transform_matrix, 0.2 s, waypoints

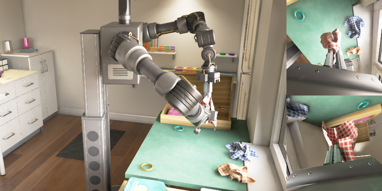R 484 -103 206, 36 87 -33, -92 38 -1, 2. L 478 -66 296, 3 -9 -100, 70 -71 9, 11. Base. Camera 209 -1473 742, -4 95 -31, 100 4 1
right matrix: -0.117 -0.925 0.362 0.484 -0.304 0.380 0.874 -0.103 -0.946 -0.007 -0.325 0.206; gripper: 0.002
left matrix: 0.712 0.701 0.032 0.478 0.701 -0.707 -0.095 -0.066 -0.044 0.090 -0.995 0.296; gripper: 0.011
base: 0.000 0.000 0.000

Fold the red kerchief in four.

right matrix: -0.126 -0.946 0.297 0.481 -0.382 0.323 0.866 -0.124 -0.916 -0.004 -0.402 0.220; gripper: 0.003
left matrix: 0.665 0.747 0.000 0.476 0.736 -0.655 -0.170 -0.072 -0.127 0.113 -0.985 0.292; gripper: 0.007
